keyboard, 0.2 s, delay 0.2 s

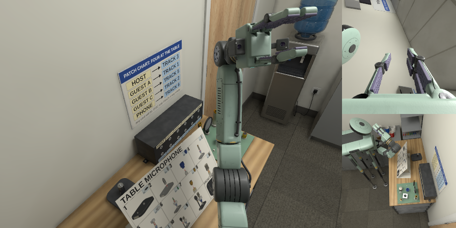R 178 109 305, 13 -48 -87, -4 -88 48, 40. Base. Camera 828, -4 64 77, 100 6 0

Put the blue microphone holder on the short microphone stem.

> a11 f11 w34 k3 e14 l3
